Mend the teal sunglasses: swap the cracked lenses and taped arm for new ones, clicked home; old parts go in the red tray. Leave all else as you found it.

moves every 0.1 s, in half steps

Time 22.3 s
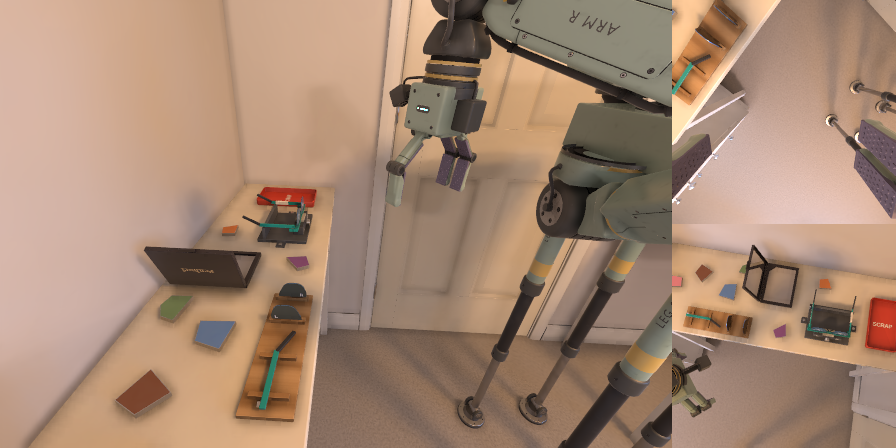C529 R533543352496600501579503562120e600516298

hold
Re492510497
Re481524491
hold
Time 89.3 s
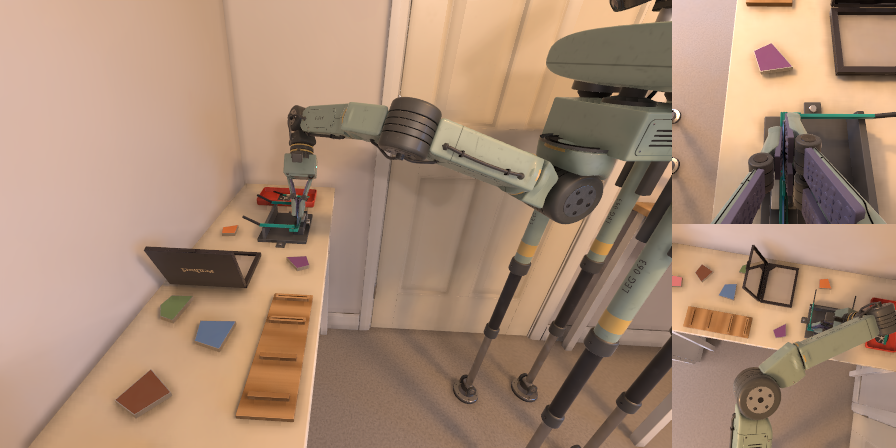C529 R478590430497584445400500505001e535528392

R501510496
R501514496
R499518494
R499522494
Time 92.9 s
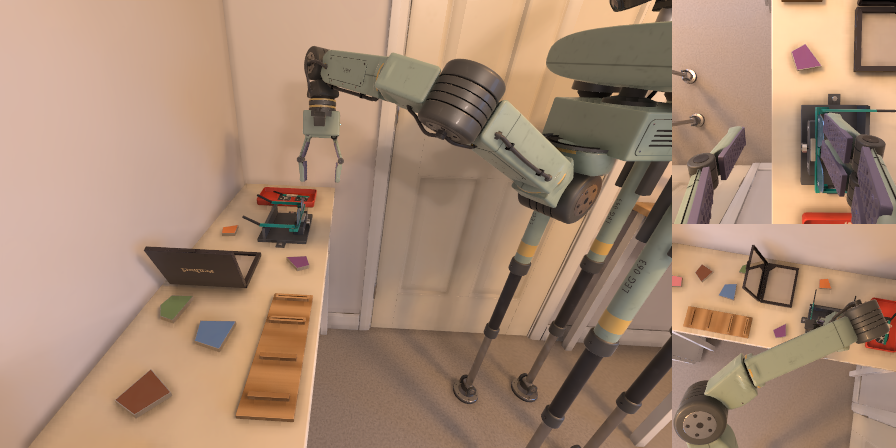C529 R493564427499597475400500505071e546514370

hold
hold
hold
hold
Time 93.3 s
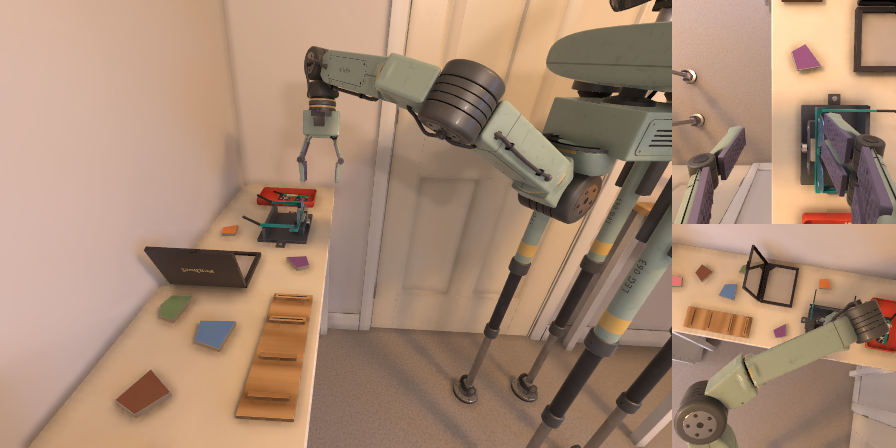C529 R493564427499597475400500505071e546514370

done
